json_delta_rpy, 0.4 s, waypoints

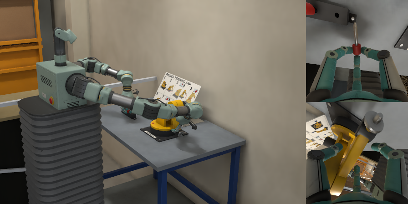R 578 -327 142, 6 80 -59, -100 8 0, 80, tips 0 -48 147, 42 24 147, -42 24 147. L 539 122 83, 0 0 -100, 60 -80 0, 18, tips 0 18 146, 16 -10 147, -12 -7 145. Base. Camera -850 -2006 1059, 57 75 -34, 80 -60 1

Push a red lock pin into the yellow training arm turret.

{"right": {"position": {"x": 0.2, "y": -0.2, "z": -0.1}, "thumb": {"thumb_x": 0.0, "thumb_y": 0.2, "thumb_z": 0.1}, "index": {"index_x": -0.5, "index_y": 0.5, "index_z": 0.1}, "middle": {"middle_x": -0.4, "middle_y": 0.1, "middle_z": 0.0}}, "left": {"position": {"x": -20.3, "y": 26.9, "z": 0.1}, "rotation": {"roll": 0.1, "pitch": 0.0, "yaw": -28.7}, "grip": 0.02, "thumb": {"thumb_x": 0.0, "thumb_y": -2.8, "thumb_z": -1.4}, "index": {"index_x": -3.3, "index_y": 4.6, "index_z": -2.0}, "middle": {"middle_x": 0.0, "middle_y": 0.8, "middle_z": -0.3}}}
